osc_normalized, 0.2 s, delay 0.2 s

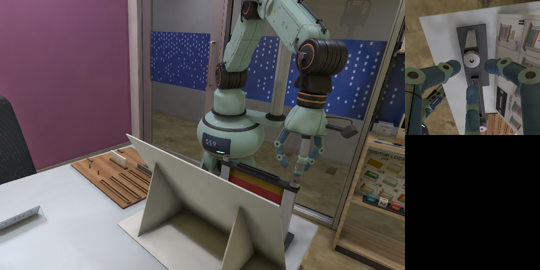R 417 397 236, 0 0 -100, 72 -69 0, 36, tips 0 -25 147, 23 12 146, -22 13 146. Base. Camera 994 461 491, -82 -47 -34, -52 85 7

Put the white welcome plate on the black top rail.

[-0.013, -0.265, -0.001, 0.002, -0.001, 0.056, 0.55, 0.000, -0.014, 0.008, 0.019, 0.009, 0.008, -0.017, 0.008, 0.007, 0.000, 0.000, 0.000]
